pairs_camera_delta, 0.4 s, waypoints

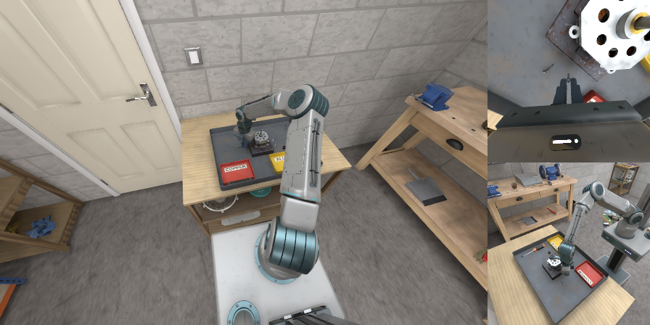R 3 -96 949, -1 62 78, 86 40 -31, 8. Base. Camera 756, 0 -61 -79

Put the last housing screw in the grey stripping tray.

position x=+0 y=+8 z=+10 rotation rx=+0.7 ry=+0.0 rz=-0.1 grip=+14
